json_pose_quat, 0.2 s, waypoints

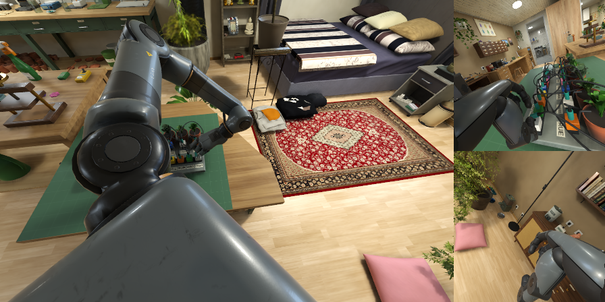R 391 -338 297, -1 0 -100, -20 -98 0, 28, tips 17 16 108, 27 77 109, 6 44 75, -13 40 67. L 311 400 97, -21 39 -90, 96 -11 -27, 8, tips 18 -29 108, 25 -63 109, 6 -44 75, -13 -40 67. Base. Head 43 54. Camera 103 50 625, 42 40 -81, 68 -73 0
{"right": {"position": [0.391, -0.338, 0.297], "rotation": [0.000, 0.995, -0.101, -0.005], "gripper": 0.028, "thumb": [0.017, 0.016, 0.108], "index": [0.027, 0.077, 0.109], "middle": [0.006, 0.044, 0.075], "ring": [-0.013, 0.040, 0.067]}, "left": {"position": [0.311, 0.400, 0.097], "rotation": [0.220, -0.742, -0.631, -0.047], "gripper": 0.008, "thumb": [0.018, -0.029, 0.108], "index": [0.025, -0.063, 0.109], "middle": [0.006, -0.044, 0.075], "ring": [-0.013, -0.040, 0.067]}, "base": [0.000, 0.000, 0.000], "head": [0.752, 0.951]}

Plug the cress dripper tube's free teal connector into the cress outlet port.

{"right": {"rotation": [-0.002, 0.995, -0.101, -0.005], "gripper": 0.027, "index": [0.026, 0.077, 0.108]}, "left": {"position": [0.309, 0.403, 0.098], "rotation": [0.164, -0.822, -0.544, 0.022], "thumb": [0.018, -0.030, 0.108], "middle": [0.006, -0.044, 0.074]}, "base": [0.000, 0.000, -0.001]}
